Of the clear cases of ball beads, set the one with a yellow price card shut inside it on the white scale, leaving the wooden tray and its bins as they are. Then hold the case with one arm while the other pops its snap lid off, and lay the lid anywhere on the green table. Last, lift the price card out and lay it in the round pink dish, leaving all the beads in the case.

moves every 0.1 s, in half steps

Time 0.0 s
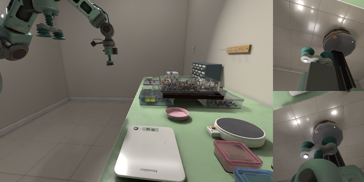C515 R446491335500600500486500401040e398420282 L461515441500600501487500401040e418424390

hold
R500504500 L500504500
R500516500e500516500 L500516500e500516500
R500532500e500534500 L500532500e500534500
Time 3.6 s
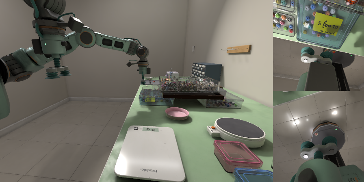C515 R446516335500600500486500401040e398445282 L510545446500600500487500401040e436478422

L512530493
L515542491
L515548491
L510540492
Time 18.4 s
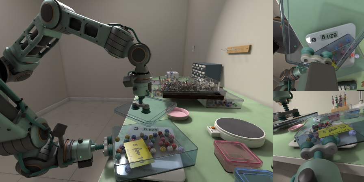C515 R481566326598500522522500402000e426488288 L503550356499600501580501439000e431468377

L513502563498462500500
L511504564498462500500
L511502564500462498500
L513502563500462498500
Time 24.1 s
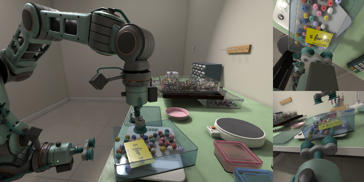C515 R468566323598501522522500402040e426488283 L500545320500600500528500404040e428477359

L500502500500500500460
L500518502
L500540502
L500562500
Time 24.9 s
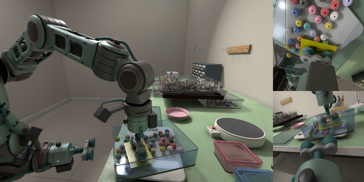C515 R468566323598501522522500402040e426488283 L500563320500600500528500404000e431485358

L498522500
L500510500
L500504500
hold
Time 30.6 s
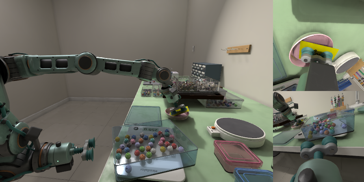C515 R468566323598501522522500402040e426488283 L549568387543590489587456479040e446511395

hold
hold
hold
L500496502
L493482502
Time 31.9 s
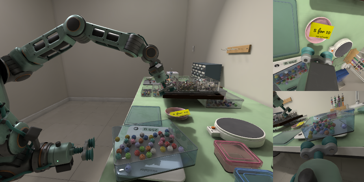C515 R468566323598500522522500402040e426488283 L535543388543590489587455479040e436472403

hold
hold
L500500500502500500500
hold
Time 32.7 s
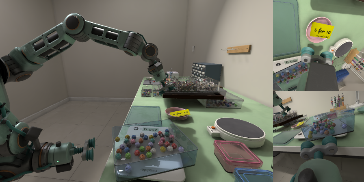C515 R468566323598501522522500402040e426488283 L534543388543590490587456479040e436472403

hold
hold
hold
hold
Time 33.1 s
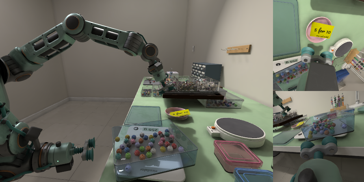C515 R468566323598501522522500402040e426488283 L534543388543590490587456479040e436472403

done
